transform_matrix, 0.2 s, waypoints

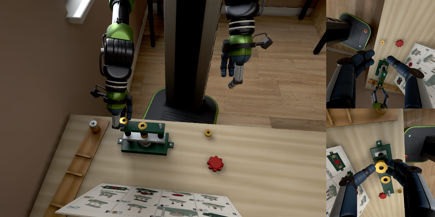R 509 -78 904, 0 1 -100, -100 -7 0, 19, tips 0 -19 145, 12 18 146, -12 17 146. L 359 219 1046, 0 0 -100, 93 38 0, 28, tips 0 23 145, 12 -22 146, -12 -22 147. Base. Camera 869 190 1542, -56 -20 -80, -31 95 -2
right matrix: 0.073 -0.997 0.001 0.509 -0.997 -0.073 0.005 -0.078 -0.005 -0.001 -1.000 0.904; gripper: 0.019; thumb: 0.000 -0.019 0.145; index: 0.012 0.018 0.146; middle: -0.012 0.017 0.146
left matrix: -0.375 0.927 0.001 0.359 0.927 0.375 0.004 0.219 0.003 0.002 -1.000 1.046; gripper: 0.028; thumb: 0.000 0.023 0.145; index: 0.012 -0.022 0.146; middle: -0.012 -0.022 0.147
base: 0.000 0.000 0.000

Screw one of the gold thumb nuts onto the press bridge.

right matrix: 0.073 -0.997 0.001 0.509 -0.997 -0.073 0.005 -0.078 -0.005 -0.001 -1.000 0.901; gripper: 0.005; thumb: 0.000 -0.007 0.140; index: 0.012 0.008 0.143; middle: -0.012 0.007 0.143
left matrix: -0.375 0.927 0.001 0.360 0.927 0.375 0.005 0.219 0.004 0.003 -1.000 1.046; index: 0.012 -0.021 0.146
